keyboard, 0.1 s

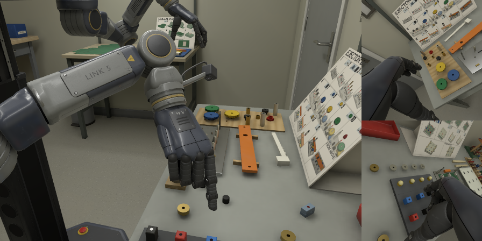R 17 300 385, 0 100 0, 47 0 -88, 72, tips 15 -12 123, 16 105 124, 6 44 74, -10 40 66, -22 39 60. L 18 155 994, 0 100 0, -97 0 26, 96, tips 15 12 123, 21 -106 124, 4 -106 125, -13 -107 122, -28 -104 102. Base. Camera 426, -1 42 91, 100 2 0

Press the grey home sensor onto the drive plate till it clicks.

R> x1 B 15 22 0.2
